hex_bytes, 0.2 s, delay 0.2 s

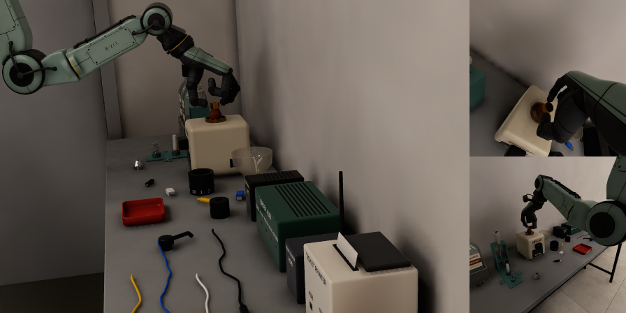R -73 359 1721, 0 100 0, 99 0 15, 17, tips 23 31 129, 26 80 131, 8 53 78, -14 50 70. Camera 528, -2 27 96, 100 6 0

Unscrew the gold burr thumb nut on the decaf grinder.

8017EA7E4800800800A9E7EB7A988E7F183D8798007F482B800807811
